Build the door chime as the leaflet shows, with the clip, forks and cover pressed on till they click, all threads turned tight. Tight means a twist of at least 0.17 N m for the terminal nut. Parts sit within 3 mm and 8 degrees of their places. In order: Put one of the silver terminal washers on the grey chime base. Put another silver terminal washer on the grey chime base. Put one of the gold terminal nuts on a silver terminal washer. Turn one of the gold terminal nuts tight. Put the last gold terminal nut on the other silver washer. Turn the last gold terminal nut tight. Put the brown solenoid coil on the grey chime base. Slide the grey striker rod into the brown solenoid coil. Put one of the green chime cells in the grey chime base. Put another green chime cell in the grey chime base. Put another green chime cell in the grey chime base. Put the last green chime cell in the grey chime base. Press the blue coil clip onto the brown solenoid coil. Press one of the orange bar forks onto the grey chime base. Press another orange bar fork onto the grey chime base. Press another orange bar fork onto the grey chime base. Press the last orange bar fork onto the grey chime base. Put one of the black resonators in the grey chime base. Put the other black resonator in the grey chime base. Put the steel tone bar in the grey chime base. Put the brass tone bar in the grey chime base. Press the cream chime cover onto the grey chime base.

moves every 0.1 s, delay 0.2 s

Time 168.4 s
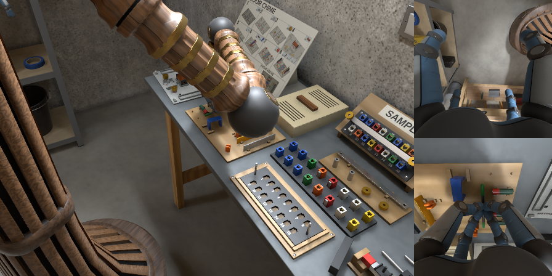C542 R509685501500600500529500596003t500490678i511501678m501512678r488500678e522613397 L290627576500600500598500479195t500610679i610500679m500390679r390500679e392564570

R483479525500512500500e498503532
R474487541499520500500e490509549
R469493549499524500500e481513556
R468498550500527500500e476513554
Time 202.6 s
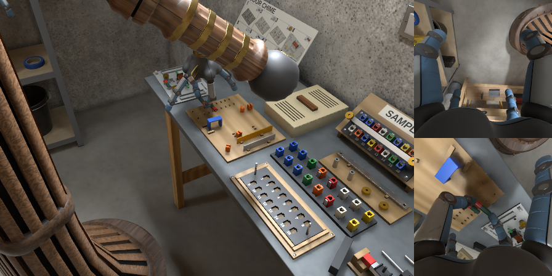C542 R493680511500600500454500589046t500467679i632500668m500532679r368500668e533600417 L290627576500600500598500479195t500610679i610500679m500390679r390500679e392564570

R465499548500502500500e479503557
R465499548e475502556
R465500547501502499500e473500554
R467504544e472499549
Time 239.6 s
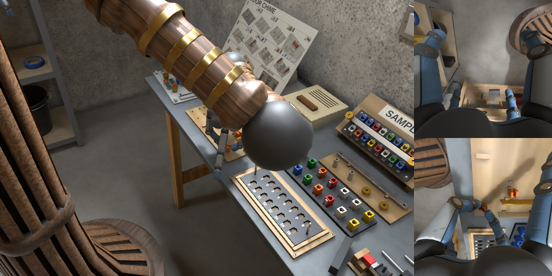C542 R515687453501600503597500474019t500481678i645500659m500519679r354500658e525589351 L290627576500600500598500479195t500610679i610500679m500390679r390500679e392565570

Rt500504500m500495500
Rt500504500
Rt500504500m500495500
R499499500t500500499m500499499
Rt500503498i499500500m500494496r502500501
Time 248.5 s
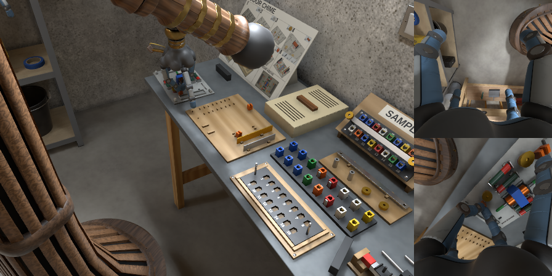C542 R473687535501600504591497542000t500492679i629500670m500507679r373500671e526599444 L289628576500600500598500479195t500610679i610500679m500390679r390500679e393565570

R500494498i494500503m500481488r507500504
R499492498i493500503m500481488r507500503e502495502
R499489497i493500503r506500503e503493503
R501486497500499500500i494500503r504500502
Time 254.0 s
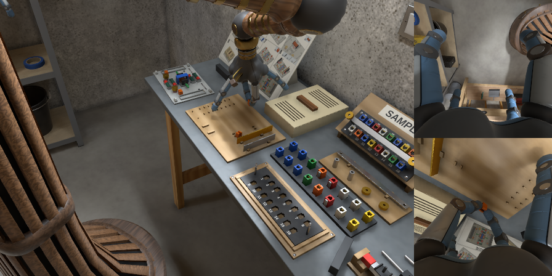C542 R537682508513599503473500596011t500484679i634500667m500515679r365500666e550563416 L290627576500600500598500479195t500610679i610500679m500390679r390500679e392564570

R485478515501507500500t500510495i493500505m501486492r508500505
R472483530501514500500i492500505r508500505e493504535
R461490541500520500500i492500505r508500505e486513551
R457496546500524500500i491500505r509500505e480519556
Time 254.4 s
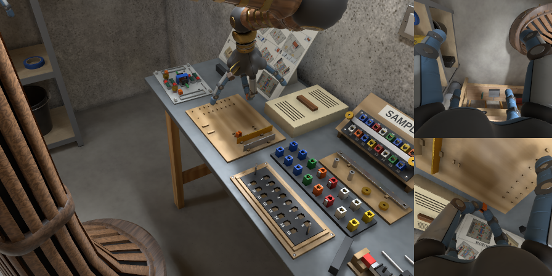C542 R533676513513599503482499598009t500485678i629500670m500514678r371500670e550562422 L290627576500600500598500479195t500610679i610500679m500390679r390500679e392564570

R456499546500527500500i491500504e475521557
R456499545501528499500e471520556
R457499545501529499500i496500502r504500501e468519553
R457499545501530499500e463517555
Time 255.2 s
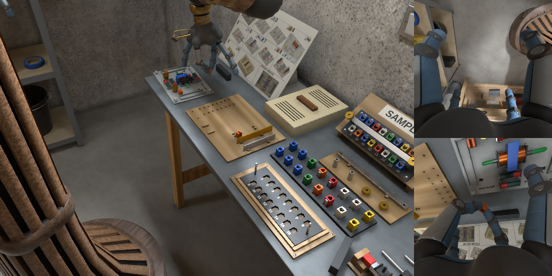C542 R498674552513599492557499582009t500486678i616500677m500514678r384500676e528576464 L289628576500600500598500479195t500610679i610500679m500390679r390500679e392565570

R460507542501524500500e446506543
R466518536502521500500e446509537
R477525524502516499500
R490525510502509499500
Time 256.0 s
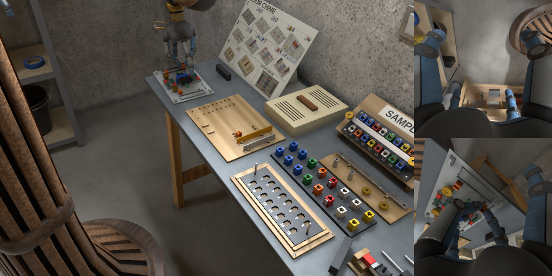C542 R473686579508599486593498537009t500486678i616500677m500514678r384500676e493583492 L289628576500600500598500479195t500610679i610500679m500390679r390500679e392564570

hold
hold
hold
R502498498
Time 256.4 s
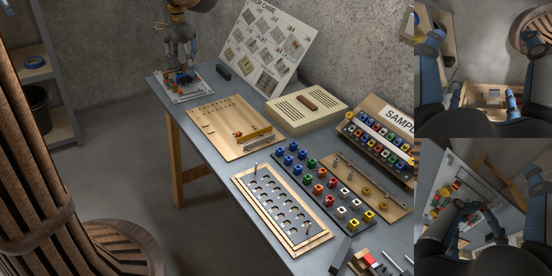C542 R473687579508599487593497536009t500486678i616500677m500514678r384500676e493583492 L289628576500600500598500479195t500610679i610500679m500390679r390500679e392564570

hold
hold
hold
R500501498500497501500
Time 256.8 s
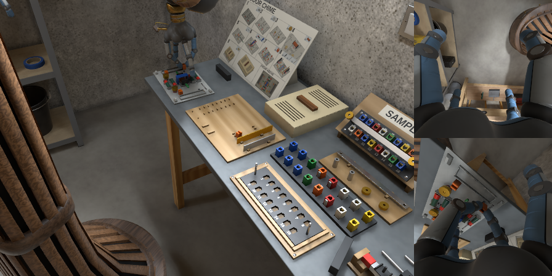C542 R474686579508599487593497536009t500486678i616500677m500514678r384500676e494583492 L289628576500600500598500479195t500610679i610500679m500390679r390500679e392564570

R500502498500494502500
R500505498
R500506498
R500504498500499500500
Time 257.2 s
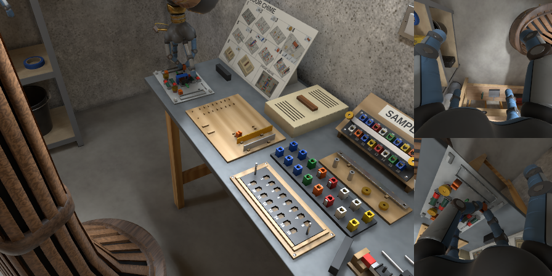C542 R474687579507599487591499540009t500486678i616500677m500514678r384500676e494584491 L289628576500600500598500479195t500610679i610500679m500390679r390500679e392564570

hold
hold
R500501498t500512493i501500500m501483490r499500500
R500503498t500519488i503500499m501473482r497500499
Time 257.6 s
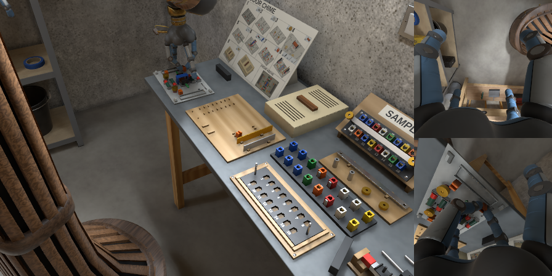C542 R474689579507599487591499542009t500486678i616500677m500514678r384500676e492584492 L289628576500600500598500479195t500610679i610500679m500390679r390500679e392564570

R500505498t500523484i501500499m501468476r499500500
R500507498i499500500m501467476r501500501
R500508498
R500510498i499500501m501468477r502500501
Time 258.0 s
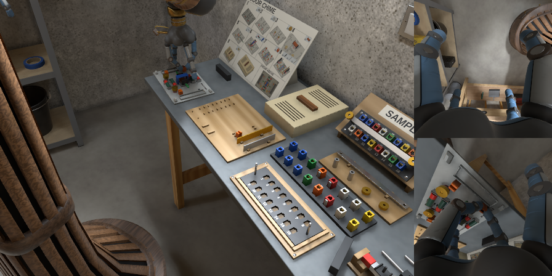C542 R474690579507599487591499542007t500487677i618500676m500513678r382500676e492585492 L289628576500600500598500479195t500610679i610500679m500390679r390500679e392564570

R500513498t500521486m501467476
R500514498
R500513497
hold
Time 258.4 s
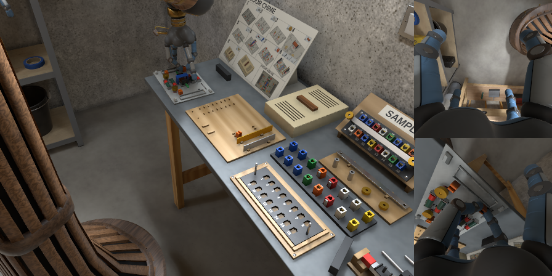C542 R474691579507599487591499542006t500487677i617500677m498513677r384500677e490585492 L289628576500600500598500479195t500610679i610500679m500390679r390500679e393564570

hold
R500505497t500518489i499500500m503472481r501500500
R500499497t500513493m502479488e502497500
R500498497t500505497m500493496r499500500
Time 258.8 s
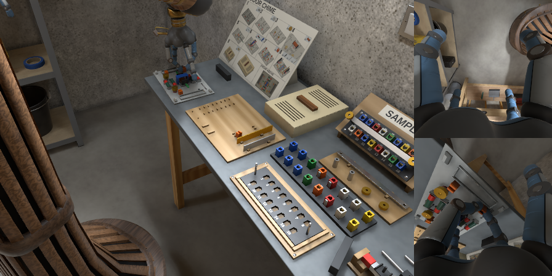C542 R474691579507599487591499542007t500487677i616500677m498513677r384500677e490585492 L289628576500600500598500479195t500610679i610500679m500390679r390500679e393565570

Rt500500499i501500500m499500500r499500500
Rt500500499m500501500
Rt500499499m500501499
hold
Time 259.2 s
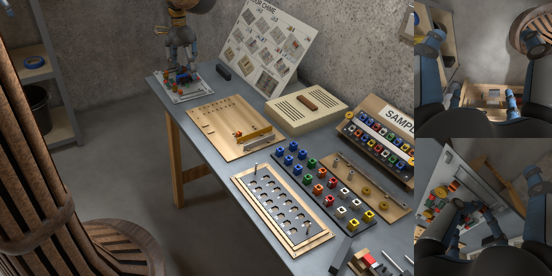C542 R474691579507599487591499542010t500485678i616500677m498514678r384500677e492584492 L289628576500600500598500479195t500610679i610500679m500390679r390500679e392565570

hold
hold
R500498499
R500492498m499500500
R500483497
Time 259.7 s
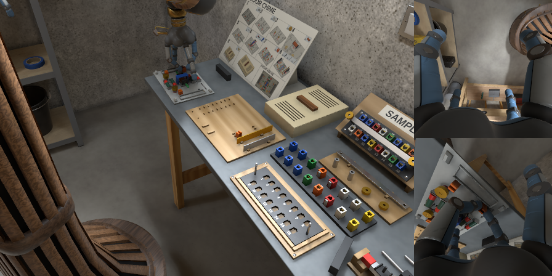C542 R474691579507599487591499542012t500484677i616500677m498516677r384500677e492584492 L289628576500600500598500479195t500610679i610500679m500390679r390500679e392564570

R503470493t500501500m499499499
R506462486501499501500t500499501i510500495m501502500r490500495
R514467471501498501500t500497501i517500490m502503501r483500491e540491478
R522477455500497501500t500497501i517500490m502504501r483500490e546495467
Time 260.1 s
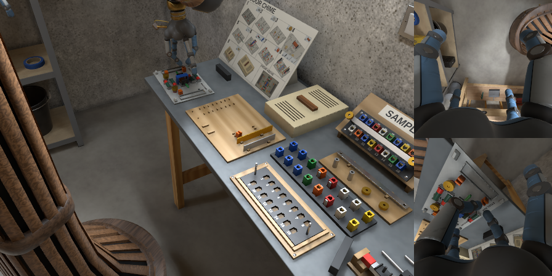C542 R474681577507599488591499542012t500484677i617500677m497516677r384500677e497582490 L289628576500600500598500479195t500610679i610500679m500390679r390500679e392564570

R526488447500496501500t500497501i516500489m502503501r485500490e545501459
R527497445500496501500i513500490m501502501r488500491e540505455
R526501444499496501500i510500492r490500492e536506453
R526501444499496501500r494500495e533504452
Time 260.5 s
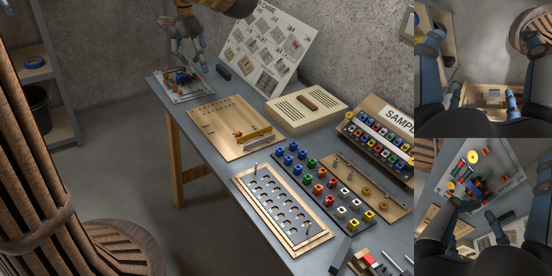C542 R485673556507599491588498548020t500480678i640500663m500520678r360500663e522581469 L290627576500600500598500479195t500610679i610500679m500390679r390500679e392564570

R526500445500496501500e530502449
R527500445500496501500r498500498e527500448
R527501444500496501500e524499447
R527501444500495502500r498500498e522497446
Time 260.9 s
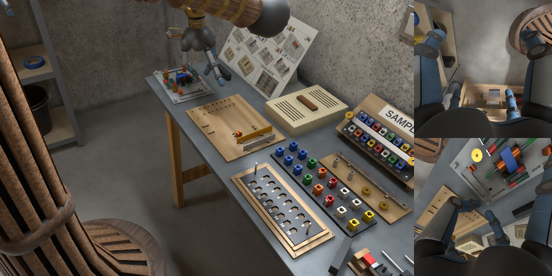C542 R494673535507600493585498552021t500480679i646500658m500520679r356500659e533582451 L289628576500600500598500479195t500610679i610500679m500390679r390500679e392564570

R527500444499495502500r497500497e519494445
R527500444499496501500e516492445
R526500445500496501500i500500499e513490444
R526500445500496501500e510488444
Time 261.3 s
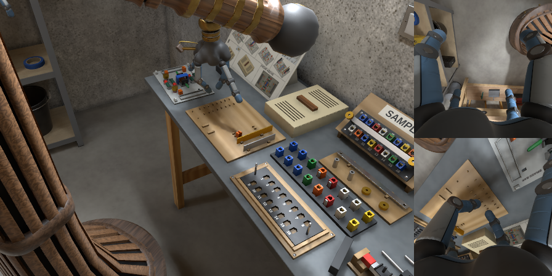C542 R506673511505600494581499559021t500480679i646500658m500520679r356500660e543580425 L290627576500600500598500479195t500610679i610500679m500390679r390500679e392565570

R526500445500496501500i502500498e506487444
R525501446500496501500e503486445
R524503449500497501500e500486449
R522505455500498501500
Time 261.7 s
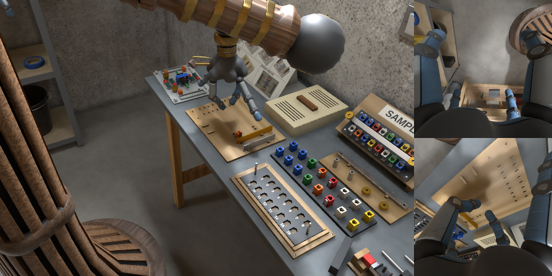C542 R517673487504600496577499564021t500480679i643500661m500520679r356500660e547575398 L290627576500600500598500479195t500610679i610500679m500390679r390500679e392564570

R515510469
R507513484499499500500
R502509495
hold
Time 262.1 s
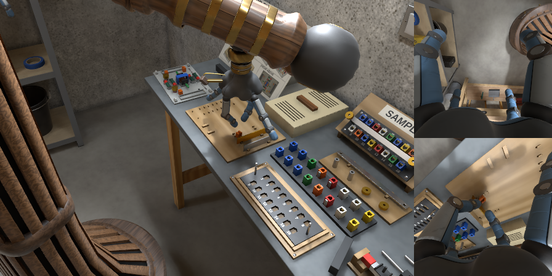C542 R525677470503600497575500566021t500480679i644500659m500520679r356500660e545570377 L290627575500600500598500479195t500610679i610500679m500390679r390500679e392565570

hold
hold
hold
hold
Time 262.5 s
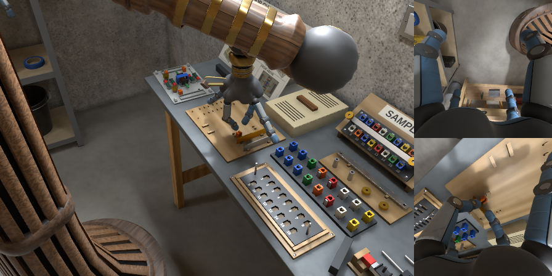C542 R525678470503600496575500566021t500480679i644500659m500520679r356500660e545571377 L290627576500600500598500479195t500610679i610500679m500390679r390500679e392565570

R498500500
hold
hold
hold
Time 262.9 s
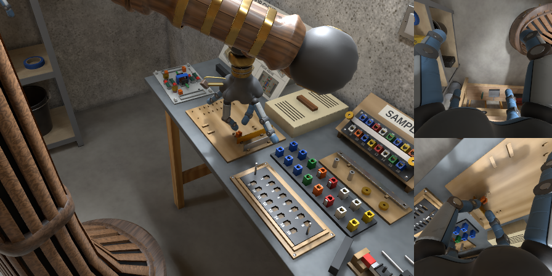C542 R525678470503600496575500566021t500480679i644500659m500520679r356500660e545571377 L290627576500600500598500479195t500610679i610500679m500390679r390500679e392565570

R499504499
R499511499
R499515500500501500500
R499516500
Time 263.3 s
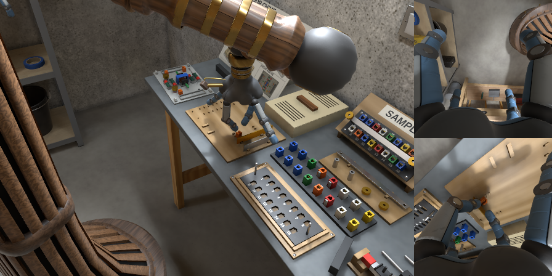C542 R525681470503600496575500566021t500480679i644500659m500520679r356500660e545573377 L290627576500600500598500479195t500610679i610500679m500390679r390500679e392565570

R499513500
R499509499e500503505
hold
hold
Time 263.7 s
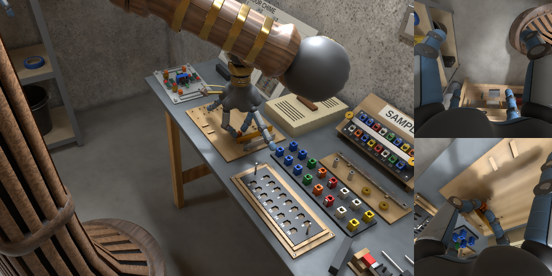C542 R525687470503600496575501566021t500480679i644500659m500520679r356500660e543576378 L290627576500600500598500479195t500610679i610500679m500390679r390500679e392565570

R499499500
Rt500505500i502500498m500495500r498500498
hold
Rt500505500m500495500
Rt500501500i502500498m500499499
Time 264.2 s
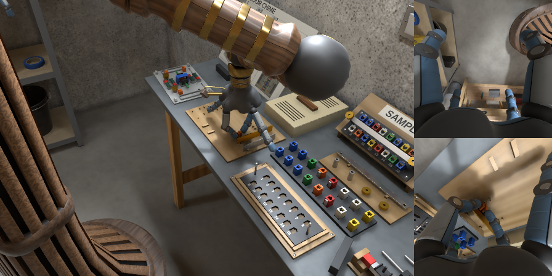C542 R525687470503600496575500566016t500483679i644500659m500518679r357500660e544576379 L290627576500600500598500479195t500610679i610500679m500390679r390500679e392565570

Rt500502498i501500499m500495497r498500498
Ri499500501r501500500
R499498499t500503498i498500502r501500501
R499496499
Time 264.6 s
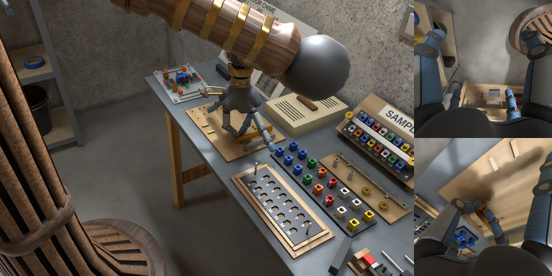C542 R525687470503600496575500566013t500484679i643500660m500517679r358500661e544576379 L290627576500600500598500479195t500610679i610500679m500390679r390500679e392565570

R499491499i498500501r499500499
R499486499t500503499i498500501
R500487499i498500501
Ri495500504r502500501
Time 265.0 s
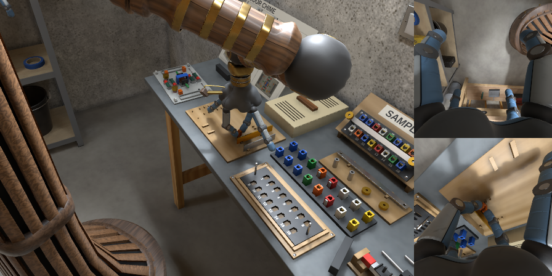C542 R525684470503600496575500566013t500484678i640500663m500516679r361500663e544574378 L290627576500600500598500479195t500610679i610500679m500390679r390500679e392565570

R499498500r503500502
Rr504500503
hold
R498495502500499499500t500504498m500494498r504500503
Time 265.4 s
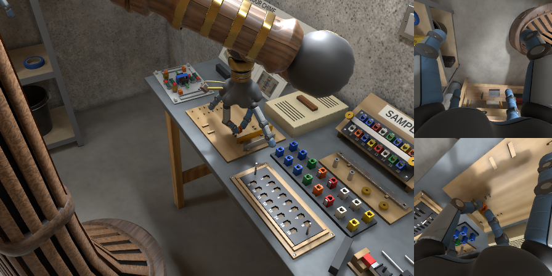C542 R525682470503600496575500566013t500484679i636500666m500516679r363500665e544573378 L290627576500600500598500479195t500610679i610500679m500390679r390500679e392565570

R495487508500496499500t500505498i498500501m500494497r504500503
R488484522500491500500i497500502r504500503
R480488538500485500500i496500502m500493497r503500502e509496546
R475494549499479500500i496500502e508497561
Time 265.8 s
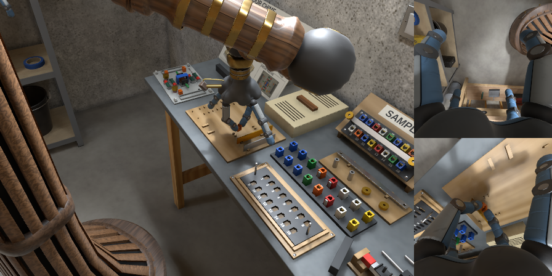C542 R524680471504600496574500568012t500484679i634500667m500516679r367500668e545572379 L290627576500600500598500479195t500610679i610500679m500390679r390500679e392565570

R473497554500475500500i496500502e504498567
R471499554500472500500i497500502r502500501
R472499553500470500500
R473498553501470500500e491496564
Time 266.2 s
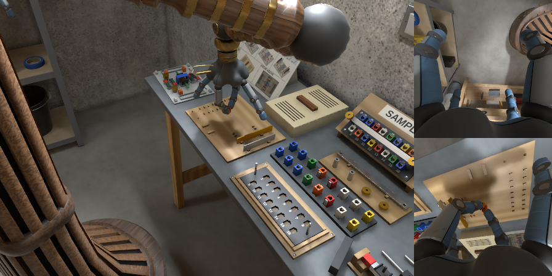C542 R515676492505600497550501586012t500485679i628500670m500516679r370500670e549571403 L290627576500600500598500479195t500610679i610500679m500390679r390500679e392565570

R473499553501470500500r502500501e488494563
R473499553501470500500e484494561
R473500553501472500500e480496558
R474504550501475499500e477500553
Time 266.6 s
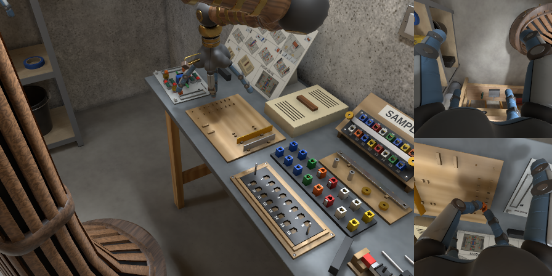C542 R503676516506600498506501600012t500485679i627500672m500516679r372500671e546569432 L290627576500600500598500479195t500610679i610500679m500390679r390500679e392565570

R477512545501478499500e475506546
R483518532501483500500e478510533
R492521514501490500500e486512516
R499517502501495500500e493510504
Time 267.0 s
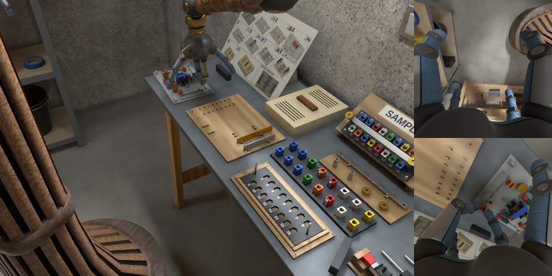C542 R492679539506600501467502594012t500485679i627500672m500516679r373500672e536568456 L289628576500600500598500479195t500610679i610500679m500390679r390500679e392565570

R502508497e497507500
Re500502499
hold
hold
